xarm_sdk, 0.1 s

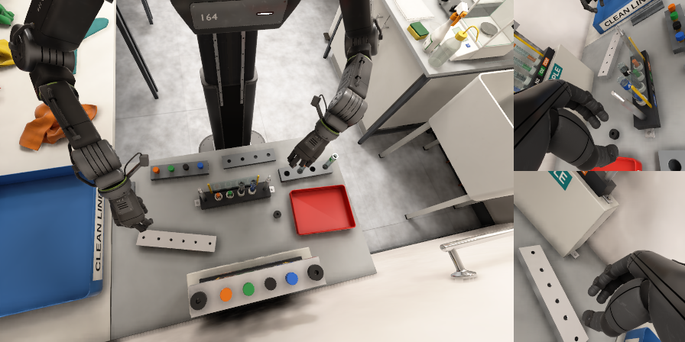R 433 -307 192, 0 0 -100, 98 17 0, 16, tips 13 25 104, 20 54 105, 5 54 105, -8 34 56, -18 33 50. L 347 138 214, 2 -1 -100, -51 86 -2, 28, tips 12 -19 104, 20 -59 105, 5 -60 106, -9 -34 56, -18 -32 50. Base. Camera 591 -86 829, -34 14 -93, 20 98 8
right.set_servo_cartesian([432.7, -307.3, 192.1, 179.9, -0.2, 100.0])
right.set_gripper_position(169)
right.move_thumb(12.7, 25.1, 104.2)
right.move_index(20.1, 53.7, 105.4)
right.move_middle(5.2, 53.7, 105.3)
right.move_ring(-8.0, 34.2, 55.6)
right.move_little(-17.9, 33.0, 49.9)
left.set_servo_cartesian([346.9, 138.0, 214.5, -179.0, 0.7, -149.2])
left.set_gripper_position(292)
left.move_thumb(12.2, -19.3, 104.0)
left.move_index(19.9, -59.5, 105.1)
left.move_middle(5.3, -59.7, 105.6)
left.move_ring(-8.6, -33.6, 55.5)
left.move_little(-18.2, -32.4, 50.0)
base.move(0.0, 0.0, 0.0)

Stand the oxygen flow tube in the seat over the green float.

right.set_servo_cartesian([432.5, -307.3, 192.2, 179.9, -0.1, 100.0])
right.set_gripper_position(170)
right.move_thumb(12.7, 25.0, 104.2)
right.move_index(20.0, 53.8, 105.4)
right.move_ring(-8.0, 34.2, 55.7)
right.move_little(-17.3, 33.2, 49.2)
left.set_servo_cartesian([343.7, 160.5, 214.0, -179.1, 0.7, -149.2])
left.set_gripper_position(295)
left.move_thumb(12.3, -19.4, 104.1)
left.move_index(19.8, -58.9, 105.1)
left.move_middle(5.3, -59.4, 105.5)
left.move_ring(-8.6, -33.5, 55.5)
left.move_little(-17.7, -32.4, 49.3)
base.move(0.1, 0.0, 0.0)
